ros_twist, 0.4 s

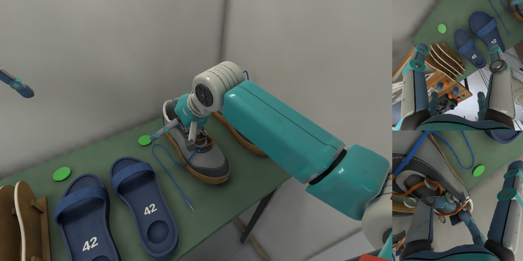R 477 -245 121, 61 0 -80, 79 11 60, 12, tips 0 -13 111, 96 0 108, 0 13 111, -96 0 108. L 479 88 312, 0 0 -100, 0 -100 0, 126, tips 0 73 123, 73 0 123, 0 -73 123, -73 0 123. Base. Head -36 44. Camera 142 -48 462, 58 -42 -70, -59 -81 0

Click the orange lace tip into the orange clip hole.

right_twist: {linear: {x: -0.005, y: 0.005, z: 0.034}, angular: {x: -0.36, y: 0.27, z: -0.18}}
right_gripper: {position: 0.013}
right_thumb: {thumb_x: 0.000, thumb_y: 0.000, thumb_z: 0.000}
right_index: {index_x: 0.000, index_y: 0.000, index_z: 0.000}
right_middle: {middle_x: 0.000, middle_y: 0.000, middle_z: 0.000}
right_ring: {ring_x: 0.000, ring_y: 0.000, ring_z: 0.000}
left_twist: {linear: {x: 0.000, y: 0.000, z: 0.000}, angular: {x: 0.00, y: 0.00, z: 0.00}}
left_gripper: {position: 0.126}
left_thumb: {thumb_x: 0.000, thumb_y: 0.000, thumb_z: 0.000}
left_index: {index_x: 0.000, index_y: 0.000, index_z: 0.000}
left_middle: {middle_x: 0.000, middle_y: 0.000, middle_z: 0.000}
left_ring: {ring_x: 0.000, ring_y: 0.000, ring_z: 0.000}
cmd_vel: {linear: {x: 0.000, y: 0.000}, angular: {z: 0.000}}
head: {pan: 0.00, tilt: 0.00}
